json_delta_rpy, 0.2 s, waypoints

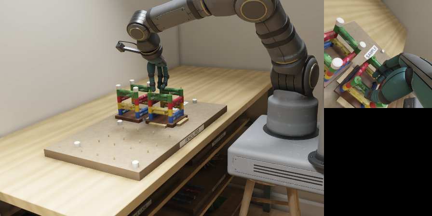R 446 75 945, 4 6 -100, 0 -100 -6, 26, tips 12 20 105, 18 59 106, 4 59 106. Base. Camera -145 999 1230, 50 -81 -31, -86 -52 -5

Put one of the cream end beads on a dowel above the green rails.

{"arm": {"position": {"x": -8.4, "y": -98.2, "z": 7.8}, "rotation": {"roll": -9.3, "pitch": -15.0, "yaw": 6.5}, "grip": 0.33, "thumb": {"thumb_x": 0.2, "thumb_y": 0.3, "thumb_z": 0.1}, "index": {"index_x": 0.5, "index_y": -0.1, "index_z": 0.5}, "middle": {"middle_x": 0.1, "middle_y": 0.2, "middle_z": 0.0}}, "base": {"forward": 0.2, "left": 0.0, "turn_left": 0.0}}
